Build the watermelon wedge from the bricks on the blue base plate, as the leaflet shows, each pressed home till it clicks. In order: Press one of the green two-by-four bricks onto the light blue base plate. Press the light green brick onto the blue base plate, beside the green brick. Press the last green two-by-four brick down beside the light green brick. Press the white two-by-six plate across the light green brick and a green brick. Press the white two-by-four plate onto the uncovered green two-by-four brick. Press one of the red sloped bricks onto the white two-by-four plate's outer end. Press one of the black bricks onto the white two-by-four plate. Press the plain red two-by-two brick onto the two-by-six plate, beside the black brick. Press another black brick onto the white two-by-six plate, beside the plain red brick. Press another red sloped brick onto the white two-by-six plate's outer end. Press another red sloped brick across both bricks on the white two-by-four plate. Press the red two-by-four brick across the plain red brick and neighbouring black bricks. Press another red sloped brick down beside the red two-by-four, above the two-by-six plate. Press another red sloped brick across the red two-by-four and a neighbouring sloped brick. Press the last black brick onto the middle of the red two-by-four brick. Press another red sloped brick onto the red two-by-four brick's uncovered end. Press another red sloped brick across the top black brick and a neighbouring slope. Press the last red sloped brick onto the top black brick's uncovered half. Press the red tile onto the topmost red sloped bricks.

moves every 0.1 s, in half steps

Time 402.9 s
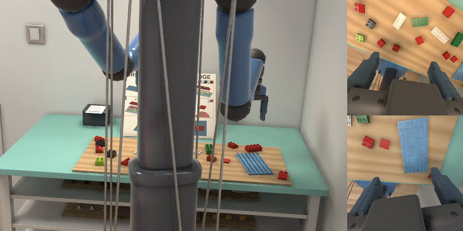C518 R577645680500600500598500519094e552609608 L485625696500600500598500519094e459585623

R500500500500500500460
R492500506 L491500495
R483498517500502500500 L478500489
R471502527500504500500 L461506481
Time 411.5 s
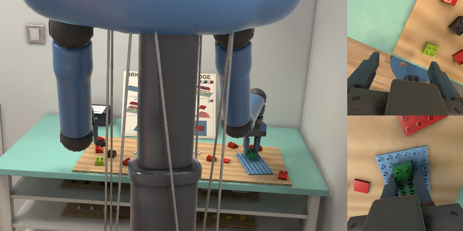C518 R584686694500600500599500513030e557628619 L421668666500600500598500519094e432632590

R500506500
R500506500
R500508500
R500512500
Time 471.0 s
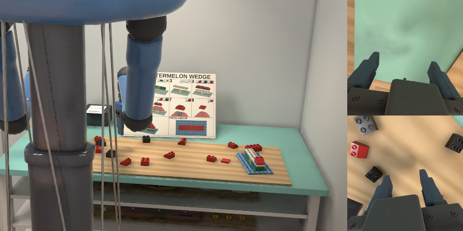C518 R457673709501600499573500568053e475630631 L376668698500600500600500504094e375632621

R386518538500484503500
R400522535500486503500
R418522529502488501500
R439524521502492501500
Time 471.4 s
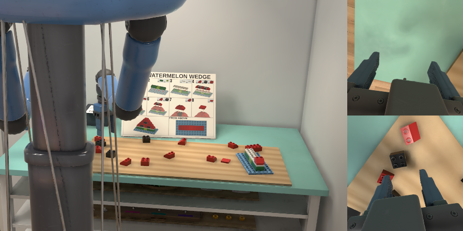C518 R437678715501600499566500575053e466624641 L376668698500600500600500504094e375632621

R458522514502494501500
R478512507
hold
hold
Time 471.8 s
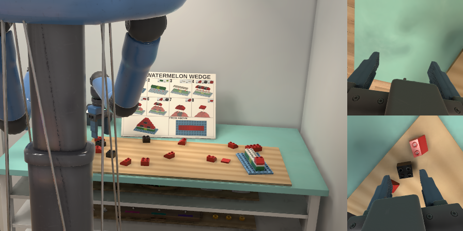C518 R432680717500600500564500577053e463621643 L376668698500600500600500504094e375632621

R502500501
hold
hold
R500506500
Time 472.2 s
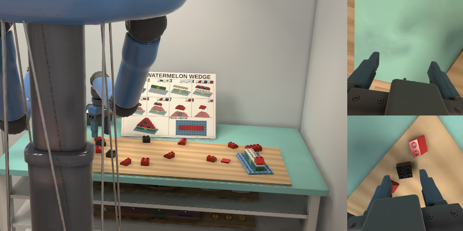C518 R432680717500600500564500577053e463621643 L376668698500600500600500504094e375632621

R501514498
R501522498500502500500
R500526500
R498528499
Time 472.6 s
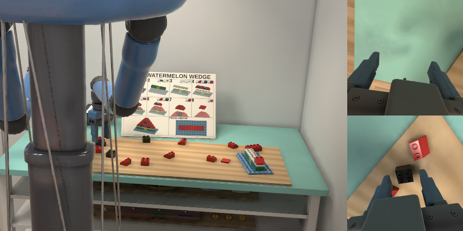C518 R433685717500600500565500576053e463621643 L376668698500600500600500504094e375632621

R498526499
R500520500
R500512500
hold
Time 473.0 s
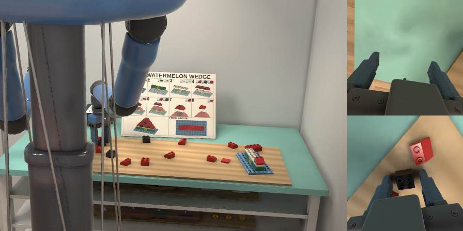C518 R432689717500600500565500576053e463621644 L376668698500600500600500504094e375632621

hold
R500500500500500500460
R501500498500500500460
R500498500500500500460
R500500500
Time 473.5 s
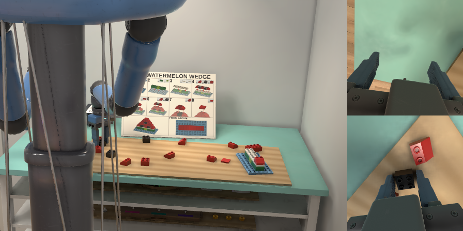C518 R432689717500600500565500576035e463621643 L376668698500600500600500504094e375632621

R500500500500500500460
R501500498500500500469
hold
hold
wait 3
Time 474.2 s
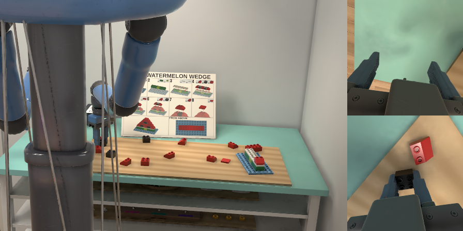C518 R433689717500600500565500576030e463621643 L376668698500600500600500504094e375632621

R500484500
R501468498
R512456495500502500500
R528450493500504500500
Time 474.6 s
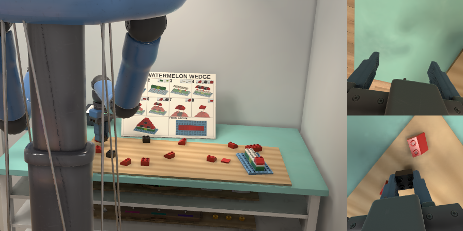C518 R435682716500600500566500575030e464622642 L376668698500600500600500504094e375632621

R549446487500508500500
R567450482498510499500
R588462476498512499500
R605476472500514500500
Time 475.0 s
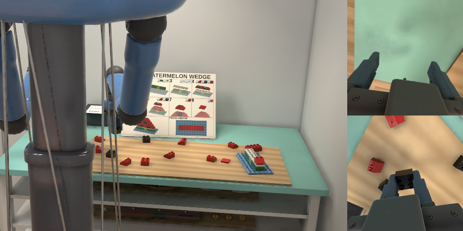C518 R451672712500600500572500570030e470626637 L376668698500600500600500504094e375632621

R613490469500514500500
R617498467498516499500
R620500467498516499500
R620502467498516499500
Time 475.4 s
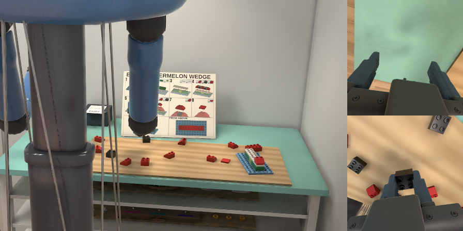C518 R477671705500600500579500561030e480631628 L376668698500600500600500504094e375632621

R618502468498516499500
R618500468498516499500
R618500468500518500500
R618502468501518498500
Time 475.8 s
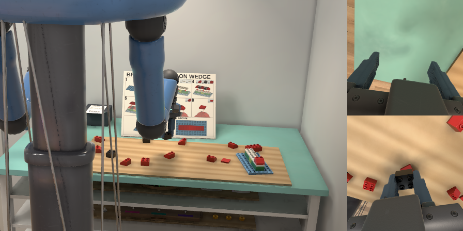C518 R503672698499600500587501550030e487633623 L376668698500600500600500504094e375632622

R618500468500516497500
R618500468498516499500
R620500470498516499500
R620500470500516497500
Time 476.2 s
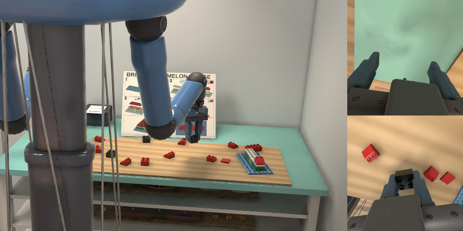C518 R529671691499600500592501539030e495633622 L376668698500600500600500504094e375632621

R620500467500516497500
R620500467500516497500
R618500468500516500500
R620500470500516500500
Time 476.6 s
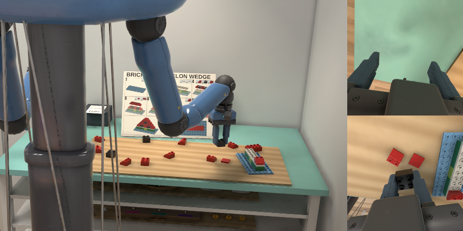C518 R555672684499600500596501527030e505630623 L376668698500600500600500504094e375632621

R620502470500516497500
R617506470500516497500
R602506472498514499500
R585506476501512498500
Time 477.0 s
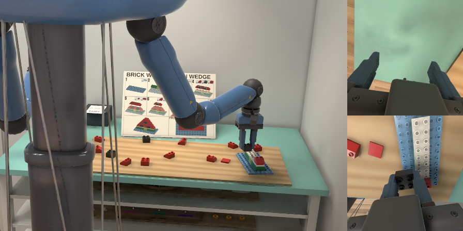C518 R579673678499600499599501516030e518624626 L376668698500600500600500504094e375632621

R563506483501510498500
R545504489
R524502494498502499500
hold
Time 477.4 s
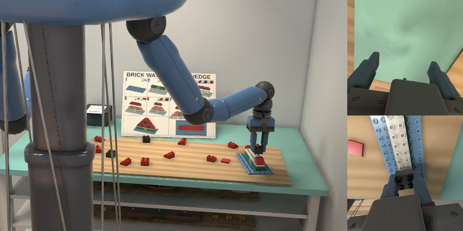C518 R587674675499600499599501513030e524621627 L376668698500600500600500504094e375632621

hold
hold
hold
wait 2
R500504500
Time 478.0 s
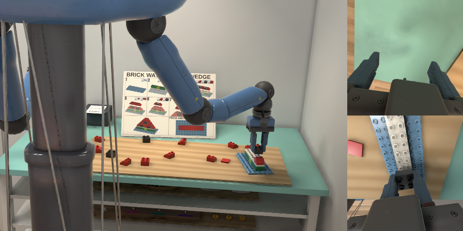C518 R587674675500600499599500513030e524621627 L376668698500600500600500504094e375632621

R500510500
R499512502
R500514500
R500516497
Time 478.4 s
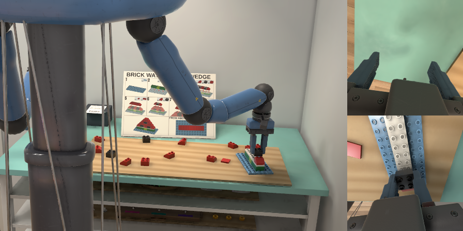C518 R587677676500600499599500513030e524621627 L376668698500600500600500504094e375632621

R500514497
R498512499
R500512500
R500512500
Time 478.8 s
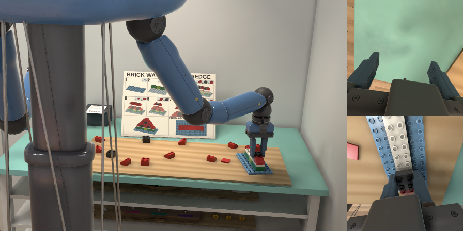C518 R587680675500600499599500513030e524621627 L376668698500600500600500504094e375632621

R500510500
R500510500
R500516500
R500522500
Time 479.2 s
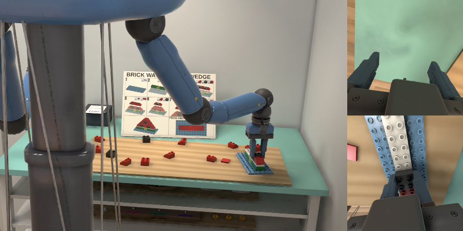C518 R587681675500600500599500513030e524621627 L376668698500600500600500504094e375632621

R500522500
hold
hold
R498516499
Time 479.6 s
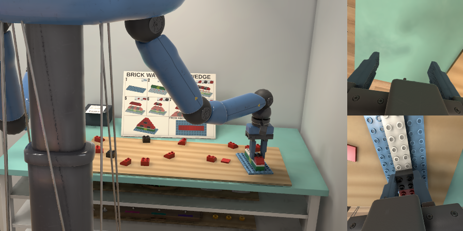C518 R587682675500600500599500513030e524620627 L376668698500600500600500504094e375632621

R498512499
R498506499
R500504500
R500502500
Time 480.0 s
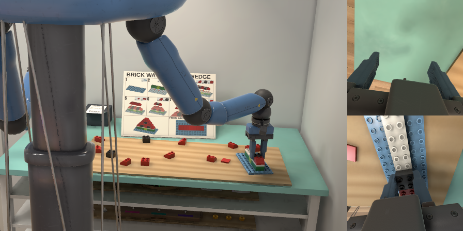C518 R587681675500600500599500513030e524621627 L376668698500600500600500504094e375632621

hold
hold
R498502499500500500523
hold
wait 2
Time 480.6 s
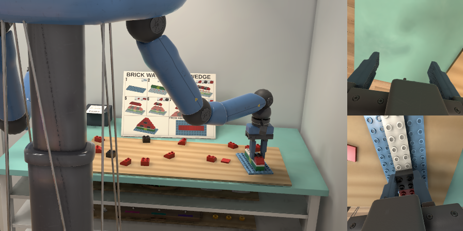C518 R587682675500600500599500513036e524621627 L376668698500600500600500504094e375632622

hold
hold
hold
hold
R500486500
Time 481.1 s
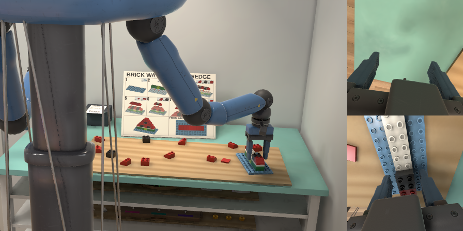C518 R587682675500600500599500513053e524621627 L376668698500600500600500504094e375632621

R500474500
R500470500
R498472499
R483470498500502500500
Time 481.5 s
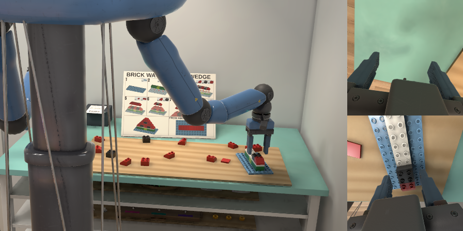C518 R587676675500600500599500513053e524621627 L376668698500600500600500504094e375632621

R466472499
R445484499500502500500
R425494500500504500500
R404500500499506502500
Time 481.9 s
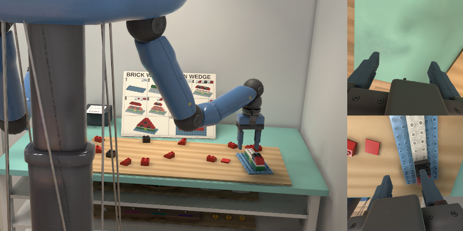C518 R575672675501600500599499510053e515626624 L376668698500600500600500504094e375632621

R387500499499506502500
R382500497502506501500
R381502499502506501500
R381502499499506502500
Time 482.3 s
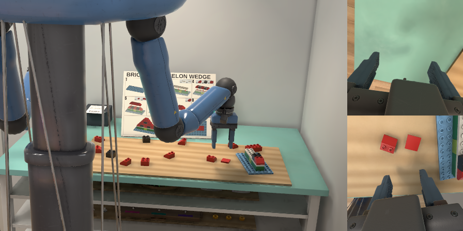C518 R550672675501600500600499506053e500633616 L376668698500600500600500504094e375632622

R379500498499506502500
R380500500500506503500
R380502500500506503500
R381504499499506502500
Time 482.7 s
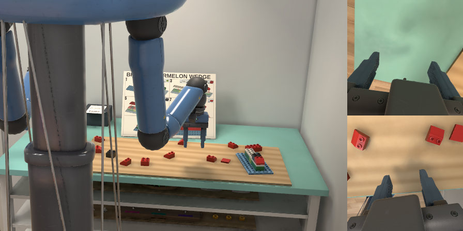C518 R523672675500600500600500501053e488637607 L376668698500600500600500504094e375632622

R381504499500508500500
R380512500502508501500
R382520500500506503500
R397524499500504503500
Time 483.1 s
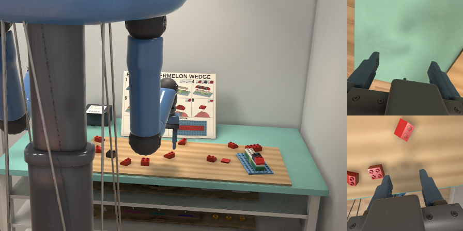C518 R497674674501600500600499495053e483637599 L376668698500600500600500504094e375632622

R415524500500504503500
R436524500500504503500
R456522501
R477514501
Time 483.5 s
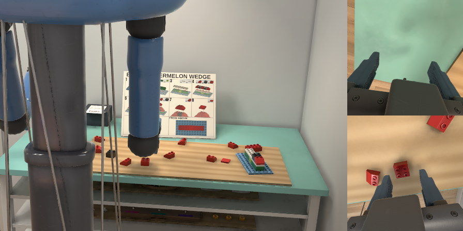C518 R482679674500600500600500493053e482637596 L376668698500600500600500504094e375632621

R492504501
hold
hold
hold
R500508500
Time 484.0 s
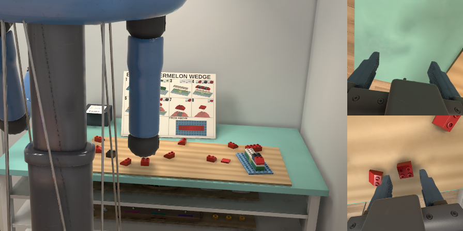C518 R481680674500600500600500493053e482637596 L376668698500600500600500504094e375632621

R500516500
R501522498
R501526498500498500500
R500526500
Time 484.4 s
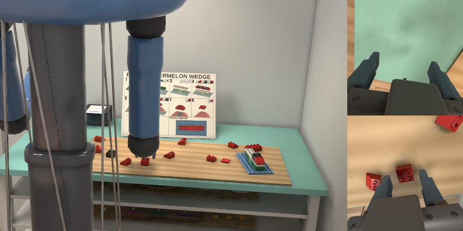C518 R481685674500600500600500494053e482637595 L376668698500600500600500504094e375632621

R498526499500498500500
R498520499
R500514500
hold
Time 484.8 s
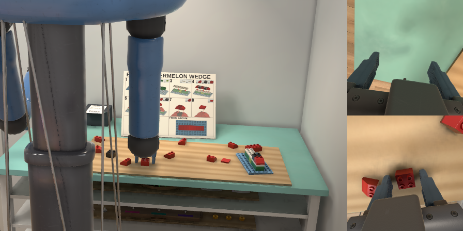C518 R481689674500600499600500495053e482637595 L376668698500600500600500504094e375632621

hold
R500498500500500500460
R500500500500500500460
R500500500500500500460
hold
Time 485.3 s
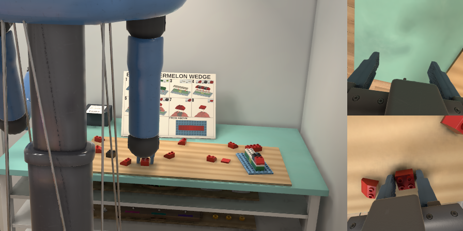C518 R481690674500600499600500495034e482637595 L376668698500600500600500504094e375632621

R500498500500500500460
hold
hold
hold
R518494500
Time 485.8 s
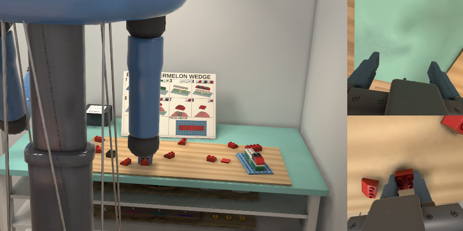C518 R481689674500600499600500495030e483637595 L376668698500600500600500504094e375632621

R538488502500498500500
R555480504500496500500
R574474507
R594468508500496497500
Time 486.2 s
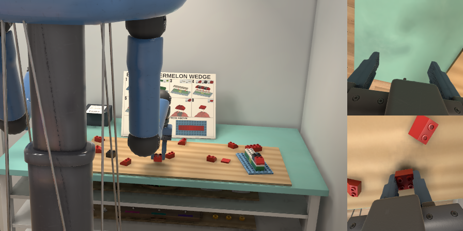C518 R495684675499600500600501497030e483637597 L376668698500600500600500504094e375632621

R611462510500494497500
R618460511500494500500
R620460509500494500500
R620466509500494497500
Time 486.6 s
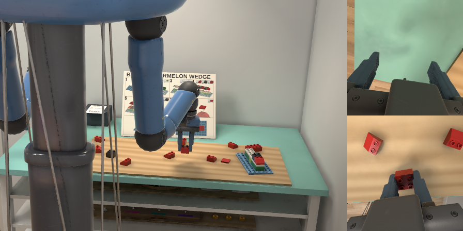C518 R521676678499600500600501502030e487637606 L376668698500600500600500504094e375632621

R620472509500494497500
R620478509498494499500
R618484511498494499500
R620490512500494497500
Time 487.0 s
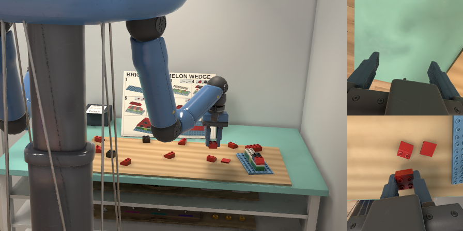C518 R548672680499600500600501506030e499633618 L376668698500600500600500504094e375632621

R620496512500494497500
R620502509500494497500
R617506510501496498500
R601506509501496498500
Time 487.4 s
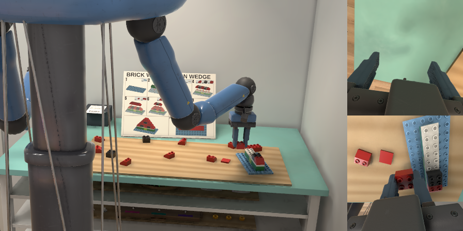C518 R574673682499600500599501510030e515625627 L376668698500600500600500504094e375632621

R583506509501496498500
R561506506500496497500
R544504504
R521502503
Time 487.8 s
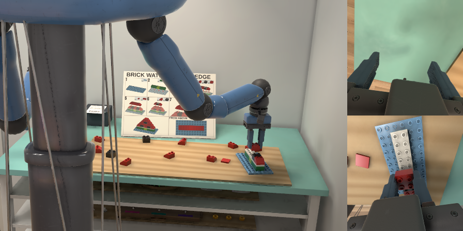C518 R586674683500600499599500512030e525618631 L376668698500600500600500504094e375632621

hold
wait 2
R500500500
hold
hold
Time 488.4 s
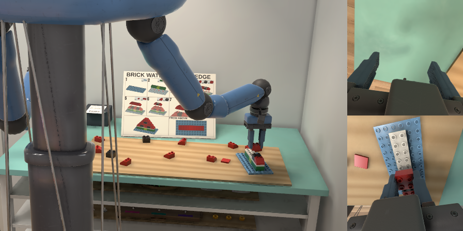C518 R586674683500600499599500512030e525618632 L376668698500600500600500504094e375632621

hold
R500504500
R500510500
R500512500
R500514500
